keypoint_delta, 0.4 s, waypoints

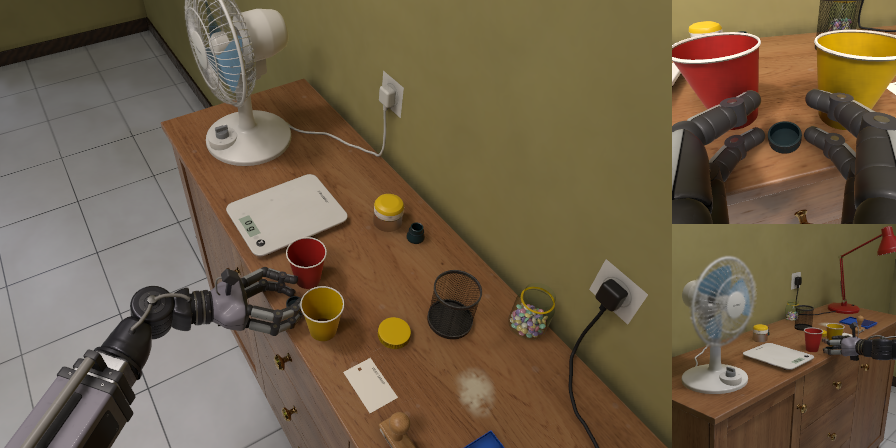R -76 841 611, 93 21 28, 29 0 -96, 36, tips 19 -26 146, 18 26 146, -18 26 146, -18 -26 146. Camera 868, 0 73 69, 100 0 0

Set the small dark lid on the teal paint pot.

R500500500503500490497500510t500507499i500493499m500493499r500507499
